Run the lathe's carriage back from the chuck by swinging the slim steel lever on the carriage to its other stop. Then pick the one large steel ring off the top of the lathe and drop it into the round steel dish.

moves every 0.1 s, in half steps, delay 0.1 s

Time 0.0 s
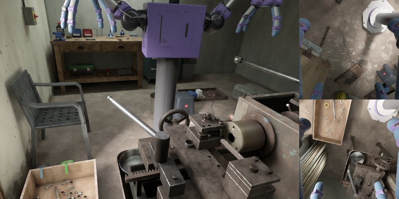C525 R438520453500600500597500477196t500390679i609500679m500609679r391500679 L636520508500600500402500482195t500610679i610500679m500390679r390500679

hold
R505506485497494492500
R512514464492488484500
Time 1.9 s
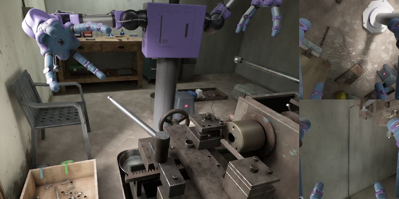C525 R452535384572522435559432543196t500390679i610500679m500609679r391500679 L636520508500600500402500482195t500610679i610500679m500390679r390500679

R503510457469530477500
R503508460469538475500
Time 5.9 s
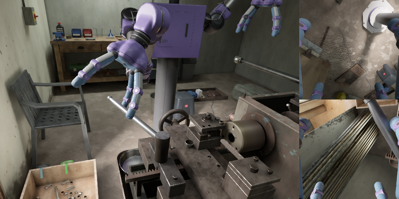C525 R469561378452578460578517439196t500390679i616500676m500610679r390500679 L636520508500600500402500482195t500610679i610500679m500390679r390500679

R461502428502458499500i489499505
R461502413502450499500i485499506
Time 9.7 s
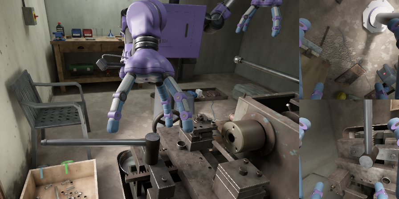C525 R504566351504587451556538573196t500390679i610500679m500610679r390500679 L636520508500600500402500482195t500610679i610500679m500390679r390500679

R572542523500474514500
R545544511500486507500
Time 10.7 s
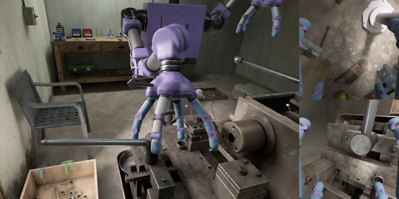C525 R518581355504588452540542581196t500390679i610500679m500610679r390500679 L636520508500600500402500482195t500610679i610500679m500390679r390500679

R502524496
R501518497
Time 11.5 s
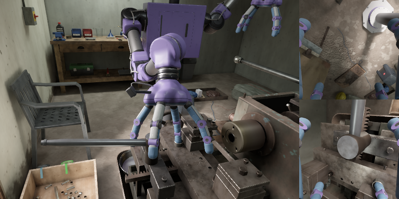C525 R516587359504587452540543581196t500390679i610500679m500610679r390500679 L636520508500600500402500482195t500610679i610500679m500390679r390500679

R482500535
R480500535
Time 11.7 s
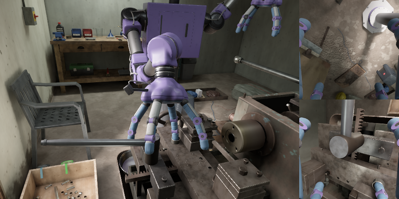C525 R514586362504587451541543581196t500390679i610500679m500610679r390500679 L636520508500600500402500482195t500610679i610500679m500390679r390500679

R480502535
R481502534
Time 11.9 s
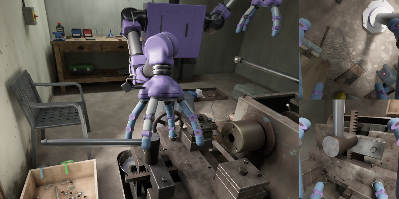C525 R512586366504587451540543581196t500390679i610500679m500610679r390500679 L636520508500600500402500482195t500610679i610500679m500390679r390500679

R482500531
R484500527
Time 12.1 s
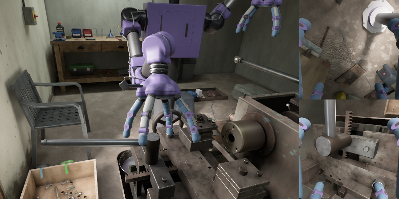C525 R510587370504587451540543581196t500390679i610500679m500610679r390500679 L636520508500600500402500482195t500610679i610500679m500390679r390500679

R491500515
hold
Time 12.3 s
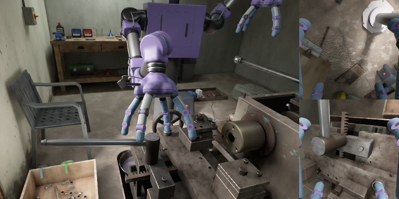C525 R509587373504587452540543581196t500390679i610500679m500610679r390500679 L636520508500600500402500482195t500610679i610500679m500390679r390500679

hold
hold
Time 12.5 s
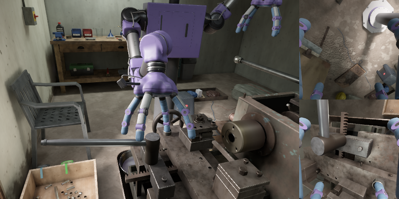C525 R508586373504587452540543581196t500390679i610500679m500610679r390500679 L636520508500600500402500482195t500610679i610500679m500390679r390500679

R498480504
R497462507t500507500i494500500m500494500r506500500
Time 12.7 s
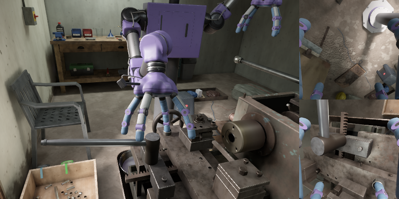C525 R508586373504588452540543581196t500390679i610500679m500610679r390500679 L636520508500600500402500482195t500610679i610500679m500390679r390500679

R498452508501502497500t500513500i487500500m500488500r512500500
R497456509500504493500t500512500i488500500m500489500r511500500
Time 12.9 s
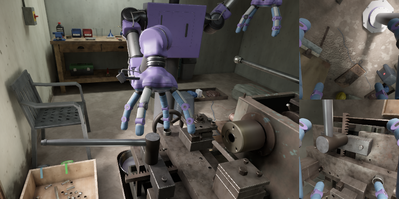C525 R508581374504588452541543581192t500394679i606500679m500606679r394500679 L636520508500600500402500482195t500610679i610500679m500390679r390500679

R496464512501508487500t500509500i489500500m500489500r511500500
R496474512501512483500t500505500i488500500m500489500r511500500
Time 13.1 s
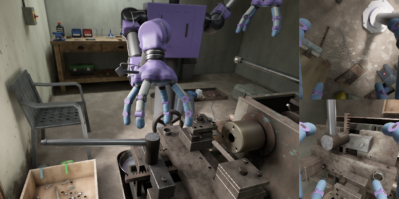C525 R508577375506587452544541580175t500403679i597500679m500598679r402500679 L636520508500600500402500482195t500610679i610500679m500390679r390500679

R499486513501514480500t500504500i488500500m500489500r511500500
R500494514504512481500t500505500i488500500m500489500r511500500
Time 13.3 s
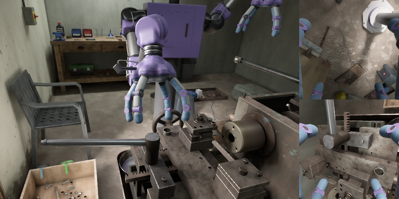C525 R508574376509587451550538578165t500406679i590500679m500591679r409500679 L636520508500600500402500482195t500610679i610500679m500390679r390500679

R503500515506512480500t500507500i488500500m500489500r511500500
R504506517507512481500t500508500i488500500m500489500r511500500
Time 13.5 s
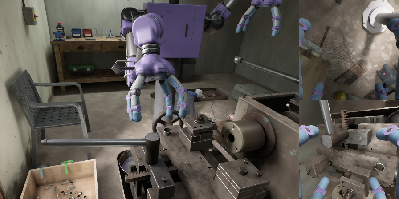C525 R508574378514587452557533575156t500409679i583500679m500585679r415500679 L636520508500600500402500482195t500610679i610500679m500390679r390500679

R505512518509512480500t500509500i488500500m500489500r511500500
R505516518511510481500t500509500i488500500m500489500r511500500
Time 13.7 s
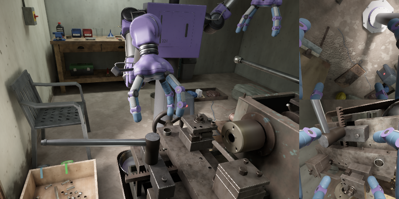C525 R508575380517587453562527573144t500415679i576500679m500578679r422500679 L636520508500600500402500482195t500610679i610500679m500390679r390500679

R507516519511510481500t500509500i488500500m500488500r512500500
R509516521512510482500t500509500i488500500m500488500r512500500
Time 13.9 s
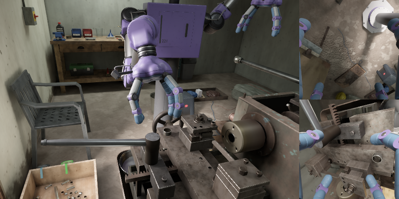C525 R509576382522587456567519572132t500420679i569500679m500572679r428500679 L636520508500600500402500482195t500610679i610500679m500390679r390500679

R510514520512510482500t500509500i488500500m500488500r512500500
R511512517512510482500t500511500i488500500m500488500r512500500
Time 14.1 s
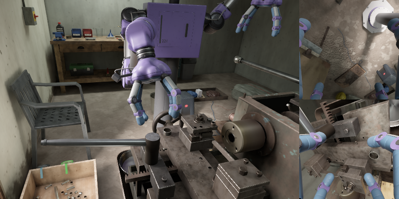C525 R510578384526587459571512569119t500426679i562500679m500564679r436500679 L636520508500600500402500482195t500610679i610500679m500390679r390500679

R511508517514510484500t500512500i488500500m500488500r512500500
R508506516514510484500t500512500i488500500m500487500r513500500
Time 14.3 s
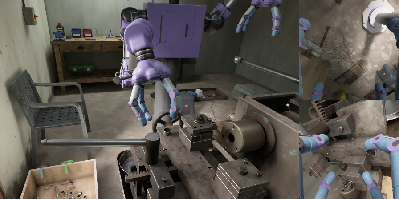C525 R512579386530587461574504567105t500433679i555500679m500557679r443500679 L636520508500600500402500482195t500610679i610500679m500390679r390500679

R510502515512510482500t500512500i488500500m500487500r513500500
R509500513514510481500t500513500i495500500m500489500r511500500
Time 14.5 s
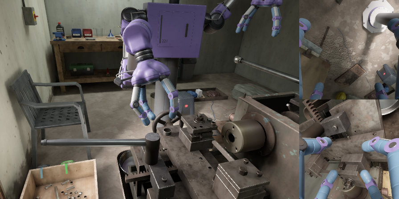C525 R513579388534587464577496564090t500440679i548500679m500550679r450500679 L636520508500600500402500482195t500610679i610500679m500390679r390500679

R510498512515512483500t500513500i495500500m500494500r506500500
R508496512514512484500t500513500m500496500r504500500
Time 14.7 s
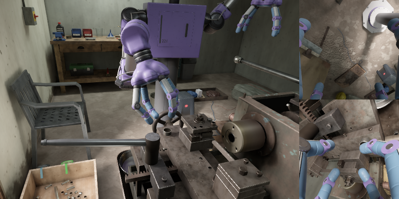C525 R514579390538587467579488560075t500449679i544500679m500543679r457500679 L636520508500600500402500482195t500610679i610500679m500390679r390500679

R508494512514510484500t500505498i489500497m500490497r510500497
R508494512515510486500t500505500i499500500m500499500r501500500
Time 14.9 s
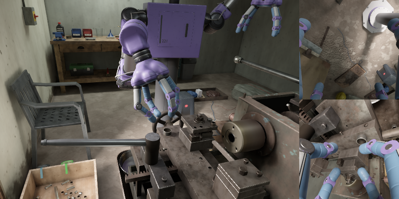C525 R515579391541586470581481555065t500457679i542500679m500541679r459500679 L636520508500600500402500482195t500610679i610500679m500390679r390500679

R508496512515512486500t500502500m500501500r499500500
R508498512515512486500i504500501
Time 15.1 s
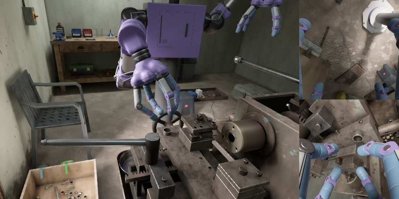C525 R516578392545585472582473551060t500458679i538500678m500538678r462500678 L636520508500600500402500482195t500610679i610500679m500390679r390500679

R508506509515510486500
R512516504513508487500
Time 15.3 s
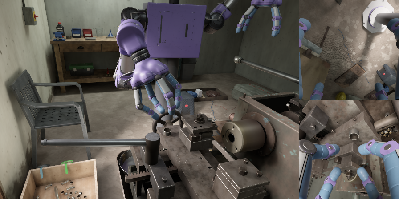C525 R517578394548584475583466545062t500459679i540500679m500540679r460500679 L636520508500600500402500482195t500610679i610500679m500390679r390500679

R513526501509506492500
R511528498
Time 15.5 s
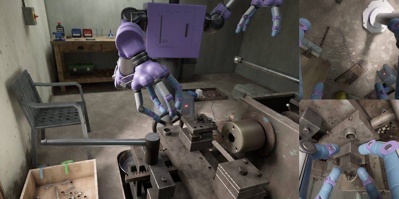C525 R518580394551583477582461541062t500459679i541500679m500541679r459500679 L636520508500600500402500482195t500610679i610500679m500390679r390500679

R506518498
hold
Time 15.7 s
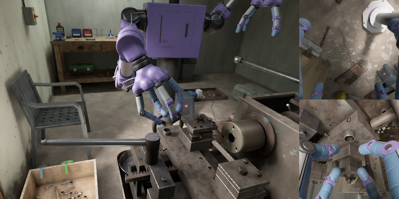C525 R519583394551583477582460540062t500459679i541500679m500541679r459500679 L636520508500600500402500482195t500610679i610500679m500390679r390500679

hold
R508514497
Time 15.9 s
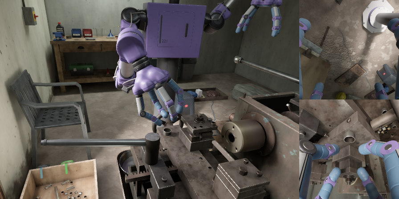C525 R519583394551583477582460540062t500459679i541500679m500541679r459500679 L636520508500600500402500482195t500610679i610500679m500390679r390500679

R514530496501500502500
R514536496502502503500
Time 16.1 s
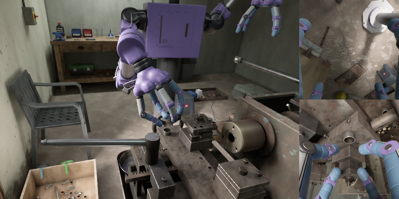C525 R521585394551583478582460540062t500459679i541500679m500541679r459500679 L636520508500600500402500482195t500610679i610500679m500390679r390500679

R511530495
R508526497
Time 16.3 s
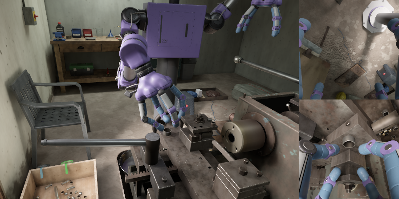C525 R522589393550584478583461539062t500459679i541500679m500541679r459500679 L636520508500600500402500482195t500610679i610500679m500390679r390500679

R505524497498500501500
R503522498
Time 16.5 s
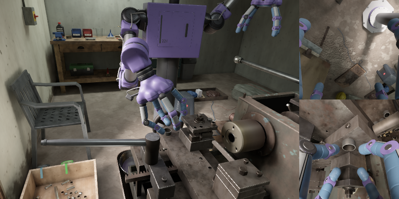C525 R523592393550584478583461539062t500459679i541500679m500541679r459500679 L636520508500600500402500482195t500610679i610500679m500390679r390500679

R504518500t500506500i494500500m500494500r506500500
R503512501t500512500i488500500m500488500r512500500
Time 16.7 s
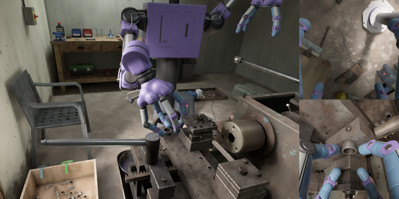C525 R523594393550584478583461540062t500459679i541500679m500541679r459500679 L636520508500600500402500482195t500610679i610500679m500390679r390500679

R502506499t500512500m500488500r512500500
R500504500t500502500i496500499m500496499r504500499
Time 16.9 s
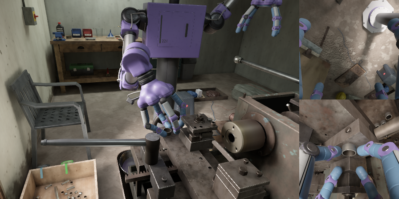C525 R523595393550584477583461540047t500467679i534500679m500534679r466500679 L636520508500600500402500482195t500610679i610500679m500390679r390500679

R500504500t500502498i494499497m500495497r505500497
Rt500505496i489497494m500492495r508500495
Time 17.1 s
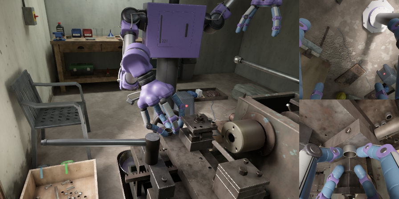C525 R523595393550584477583461540041t500469679i533502679m500530679r470500679 L636520508500600500402500482195t500610679i610500679m500390679r390500679

hold
R500500500t500506498i490497496m500493497r507500497
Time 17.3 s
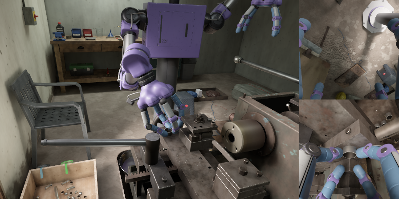C525 R523596392550584477583462540036t500470677i531503678m500526676r475500676 L636520508500600500402500482195t500610679i610500679m500390679r390500679

R500496500t500506498i491495497
R498490501i492494497m500498500
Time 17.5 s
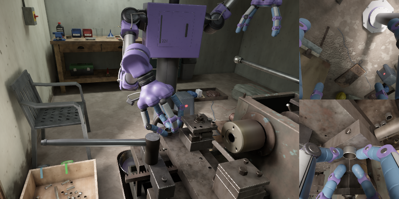C525 R523596393550584477583461540032t500470678i529504677m500522674r478500674 L636520508500600500402500482195t500610679i610500679m500390679r390500679

R496480500i493493497
R494472502
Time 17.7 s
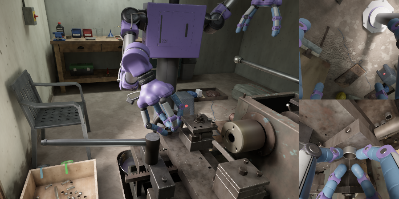C525 R523594393550584477583461540031t500470678i529504677m500521674r479500674 L636520508500600500402500482195t500610679i610500679m500390679r390500679

R492466503
R491462504
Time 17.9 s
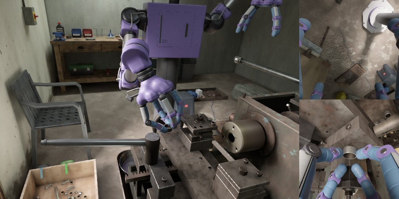C525 R522591393550584477583461540031t500470678i530503677m500521674r479500674 L636520508500600500402500482195t500610679i610500679m500390679r390500679

R491466504
R495472503t500507497i492492497
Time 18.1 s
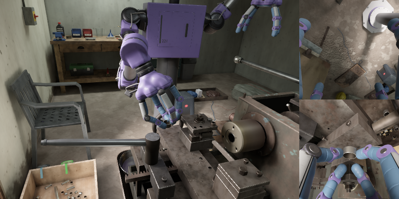C525 R521587393549584477583462540031t500470678i530503677m500521674r479500674 L636520508500600500402500482195t500610679i610500679m500390679r390500679

R498484501
hold
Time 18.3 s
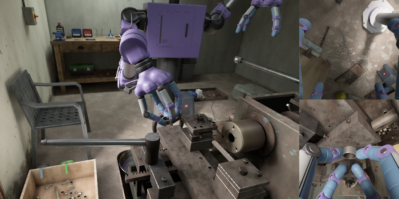C525 R521584394550584477583462540031t500471678i530503678m500521674r479500674 L636520508500600500402500482195t500610679i610500679m500390679r390500679

hold
R485482503499506498500
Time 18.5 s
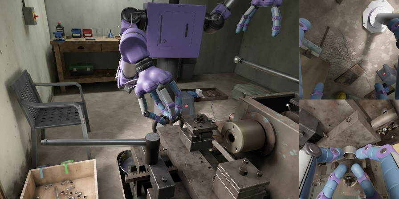C525 R521584394550584477583461540031t500471678i530503678m500521674r479500674 L636520508500600500402500482195t500610679i610500679m500390679r390500679

R468470506498516497500
R443488508493530493500
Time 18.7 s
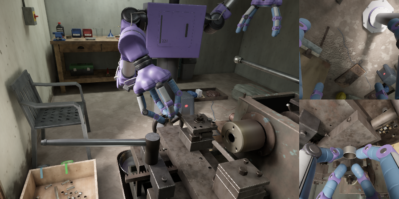C525 R519582394549583475584461537031t500471678i530503678m500521674r479500674 L636520508500600500402500482195t500610679i610500679m500390679r390500679

R426516510488544489500
R419536514485550488500
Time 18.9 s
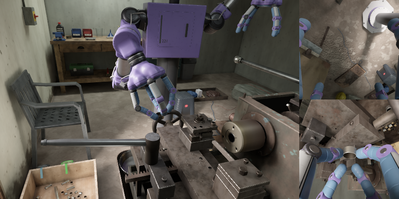C525 R512581394548581466587460527031t500471678i530503678m500521674r479500674 L637520508500600500402500482195t500610679i610500679m500390679r390500679

R422544519485550488500
R435552525485544488500
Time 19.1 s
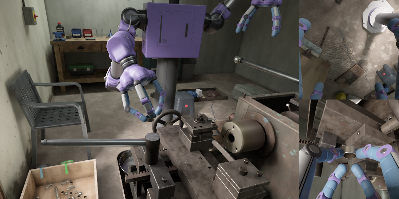C525 R503585396543577453589457512031t500471678i530503678m500521674r479500674 L636520508500600500402500481195t500610679i610500679m500390679r390500679

R446556530486540485500
R458560534486538483500
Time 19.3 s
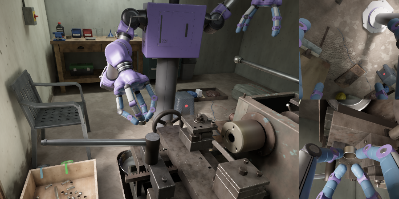C525 R496591398538572443588453500031t500471678i530503678m500521674r479500674 L636520508500600500402500481195t500610679i610500679m500390679r390500679

R465562537488536482500
R466568536488532482500
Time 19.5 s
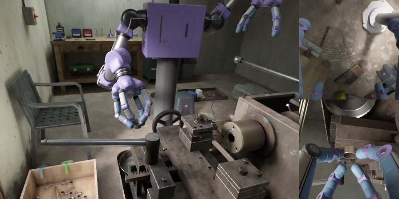C525 R492597402534567434584447490031t500471678i530503678m500521674r479500674 L636520508500600500402500481195t500610679i610500679m500390679r390500679

R470576531488528482500
R486582519491518487500
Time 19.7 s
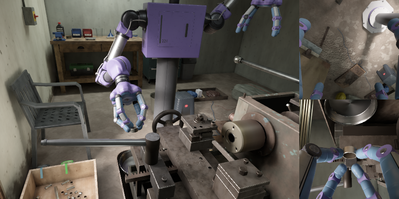C525 R488605405530562428579441483031t500471678i530503678m500521674r479500674 L636520508500600500402500482195t500610679i610500679m500390679r390500679

R502584503
R509578496
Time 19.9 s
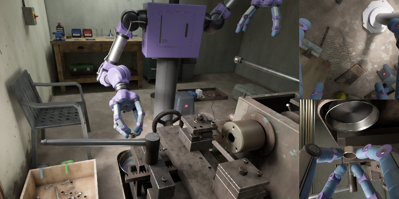C525 R487613407529559425576438480031t500471678i530503678m500521674r479500674 L636520508500600500402500482195t500610679i610500679m500390679r390500679

R509566496
R508550497
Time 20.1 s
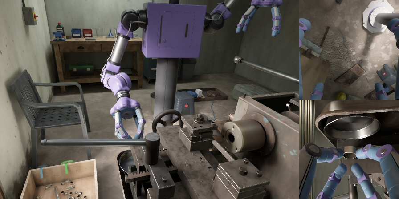C525 R488621406529559425576438480031t500471678i530503678m500521674r479500674 L636520508500600500402500482195t500610679i610500679m500390679r390500679

R507538496
R503522498
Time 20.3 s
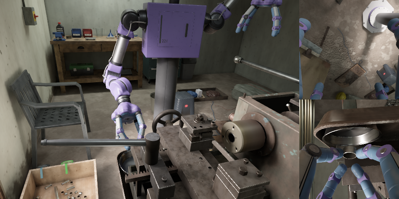C525 R489626406529559425576438480031t500471678i530503678m500521674r479500674 L636520508500600500402500482195t500610679i610500679m500390679r390500679

hold
hold
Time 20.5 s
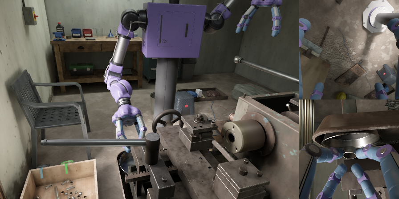C525 R489628405529559425576438480031t500471678i530503678m500521674r479500674 L636520508500600500402500482195t500610679i610500679m500390679r390500679

hold
Rt500503499i496496498
Rt500499500i499500500
Rt500498500i502500500m500502500r498500500
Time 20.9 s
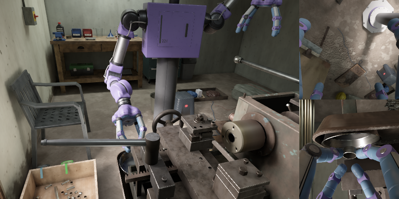C525 R489628405529559425576438480031t500471678i530503678m500521674r479500674 L636520508500600500402500482195t500610679i610500679m500390679r390500679

Rt500496500i504500500m500505500r495500500
Rt500493500i508498500m500512502r489500502
